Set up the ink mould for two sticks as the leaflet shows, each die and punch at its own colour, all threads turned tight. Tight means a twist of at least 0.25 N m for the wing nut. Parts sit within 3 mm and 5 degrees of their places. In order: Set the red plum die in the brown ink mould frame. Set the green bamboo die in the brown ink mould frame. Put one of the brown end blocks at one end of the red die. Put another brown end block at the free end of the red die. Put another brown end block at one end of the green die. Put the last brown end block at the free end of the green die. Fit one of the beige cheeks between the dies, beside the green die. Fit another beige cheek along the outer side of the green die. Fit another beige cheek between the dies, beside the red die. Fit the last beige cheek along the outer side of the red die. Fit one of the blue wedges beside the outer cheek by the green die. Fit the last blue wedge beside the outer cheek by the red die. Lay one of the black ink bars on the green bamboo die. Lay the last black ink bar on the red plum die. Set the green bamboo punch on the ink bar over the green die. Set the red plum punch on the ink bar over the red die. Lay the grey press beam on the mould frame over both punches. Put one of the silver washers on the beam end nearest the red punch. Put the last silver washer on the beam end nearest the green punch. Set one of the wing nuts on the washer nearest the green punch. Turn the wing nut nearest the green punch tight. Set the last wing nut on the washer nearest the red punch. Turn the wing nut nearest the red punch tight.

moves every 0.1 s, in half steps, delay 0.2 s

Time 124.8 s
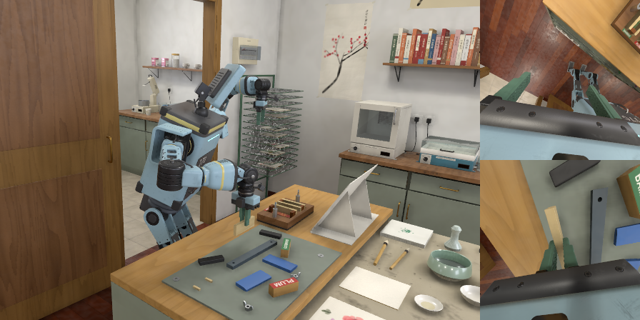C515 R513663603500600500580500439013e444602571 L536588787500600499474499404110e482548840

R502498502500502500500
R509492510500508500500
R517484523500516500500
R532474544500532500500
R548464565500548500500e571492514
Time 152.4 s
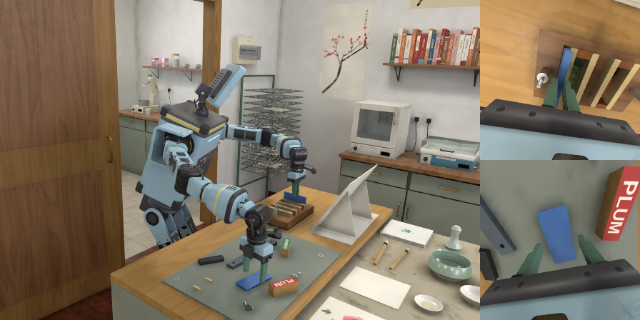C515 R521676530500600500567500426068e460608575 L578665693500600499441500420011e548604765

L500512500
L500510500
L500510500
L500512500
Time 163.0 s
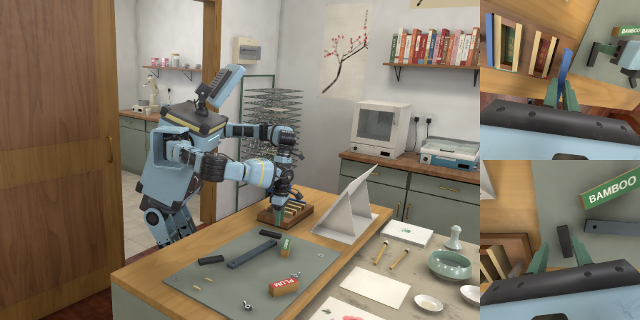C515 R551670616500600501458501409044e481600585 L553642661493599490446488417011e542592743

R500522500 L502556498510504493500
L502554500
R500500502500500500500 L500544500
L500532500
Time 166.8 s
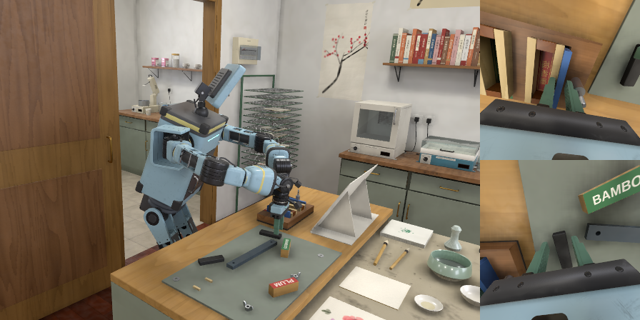C515 R551676615500600500458500409044e482602586 L554670660500600500441500420016e538605736

R500520500 L500484500
R500516500500502500481 L500466500
R500510500 L498446508e509464514
L497430520500498500505
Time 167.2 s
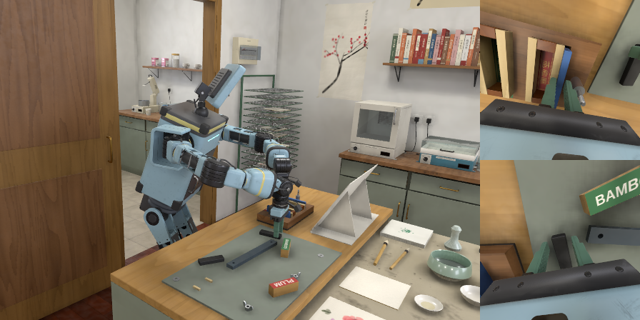C515 R551679615500600500458500409043e482604586 L554668660500600500441500419016e539603736

L495430548500494500500
L490444579500492500509
R500494502498500500496 L488460601500490500500
R500482502 L486468613500488502504e528476617
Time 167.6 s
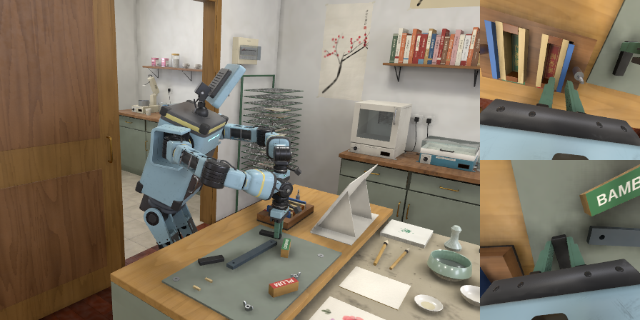C515 R551680615500600500457500410028e482604586 L552653670500600500444500417026e544595748

R500462500 L484472619500488502500e519476619
R500444498 L483472621502488502500e509482620
R502444500 L483472621502488502500e498484618
R498464500 L485474621500488502500
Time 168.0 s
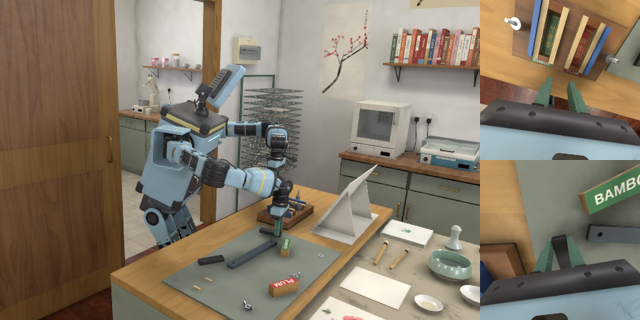C515 R551674615500600499457500410027e482601585 L550646692500600499450499413030e548590774

R500480500 L485472621500488500500
L483474621502488500500
L484472619502488502500
L484472619500488502500e450490613
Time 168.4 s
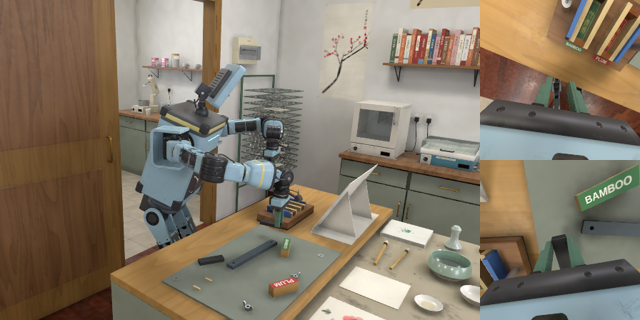C515 R551667615500600500457500410027e481599585 L547640719501600499458499409030e544588800

L485474621502488502500e440492613
L483472621502488502500e430496610
L484474617500488502500
L486476609500490500500
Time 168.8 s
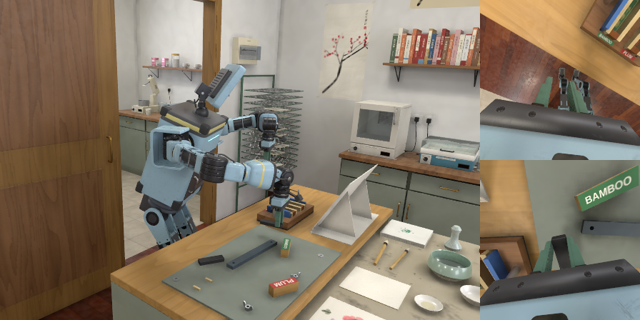C515 R551667615500600500457500410027e481599585 L543634745500600500467500406030e531587825

L487480587502492500500
R500498500 L491486559502494502500
L498494530
L501498510
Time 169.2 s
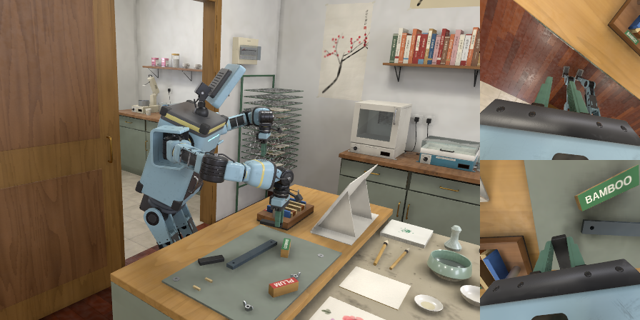C515 R550667615500600500457500410027e481599585 L540629766500600499473500404030e517589840

hold
L500500500
hold
R502490504
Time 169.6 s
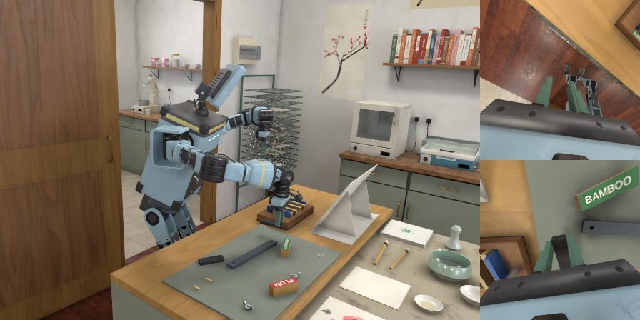C515 R551667615500600500457500410027e481599585 L540628768500600500474500403030e516589840

R504474508
R509448518498500498500
R512424529496502498500e513458511
R518416543496504496500
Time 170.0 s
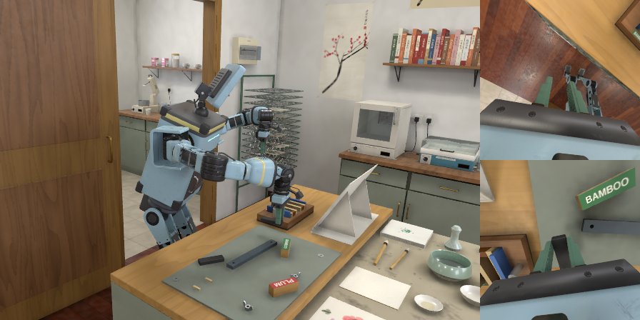C515 R552661617501600499457500410027e482597586 L540628768500600500474500403030e516589840

R525424559494506496500
R534450574492506494500
R541474590490508493500
R546492600490508493500e564484573
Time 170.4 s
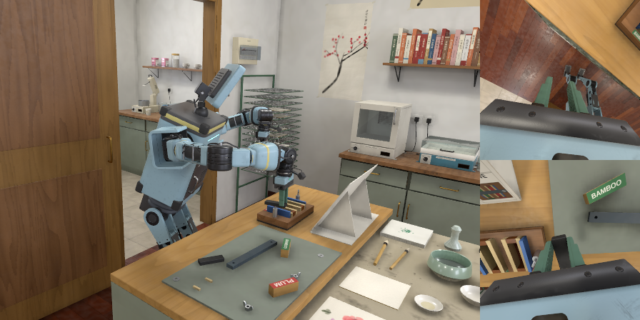C515 R557646630504600494453497412027e490588593 L540628768500600500474500403030e516589840

R546496604487508491500
R546498604487508491500
R546500606487510491500
R548500606487510491500e552496611
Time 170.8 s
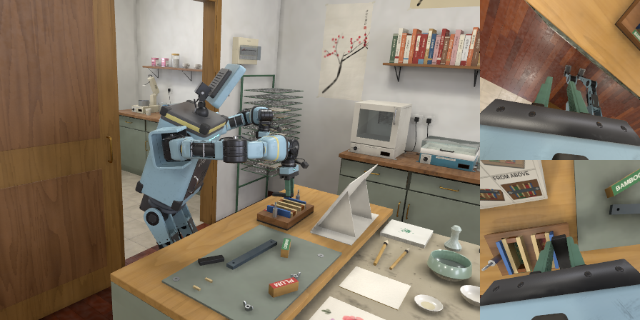C515 R567644652509598485447492415027e504586611 L540628768500600500474500403030e516589840

R546500604487508491500e545496618
R541504594490506493500e532504610
R534512578492506494500e524512601
R523526551494504494500
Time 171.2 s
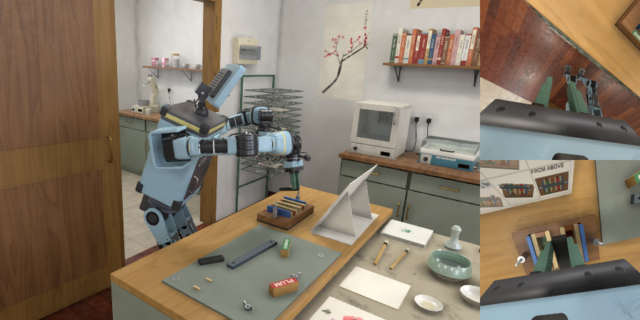C515 R577645674514596475441487420027e514586636 L540628769500600500474500403030e516589840

R511540525
R504548508
R500546502
R500538500500500500500
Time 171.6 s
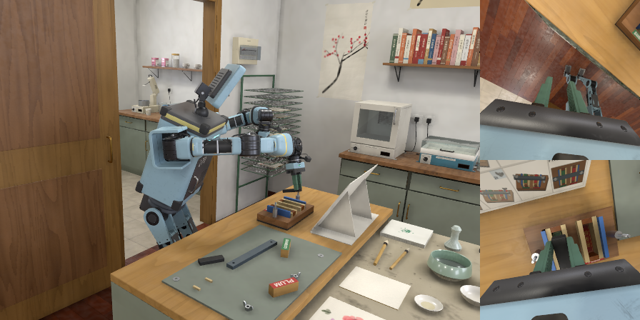C515 R581652682515595472439486422027e516591646 L540628768500600500474500403030e516589840

R500526500
R498514500
hold
hold
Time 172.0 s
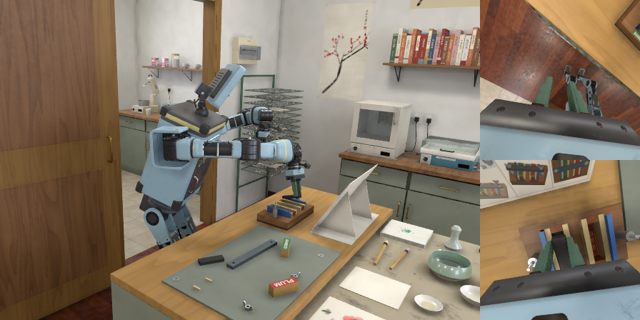C515 R581659682515595471439486422027e516595646 L540628769500600500474500403030e516589840

hold
R502504500500502498500
R502506498498502496500
R500508498498500498500
R500506500
